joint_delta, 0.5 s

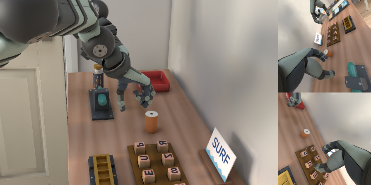R joints 145 46 48 130 54 6 -21, 455 -189 993, 0 0 -100, 98 18 0, 45, tips 13 10 104, 20 68 105, 5 68 105, -9 34 55. L joints 148 -10 -6 110 -43 -11 -41, 480 62 969, 0 0 -100, -46 89 0, 42, tips 13 -12 105, 20 -66 106, 5 -66 105, -8 -34 56. Torso joints 687. Base. Camera 192 -961 1415, 30 85 -43, 95 -32 3

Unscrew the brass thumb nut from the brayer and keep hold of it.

R503502500505502503501499t500500500i500500500m500499500r500500500 L503499500503500500500501t500500500i500500500m500500500r500500500 B514549605
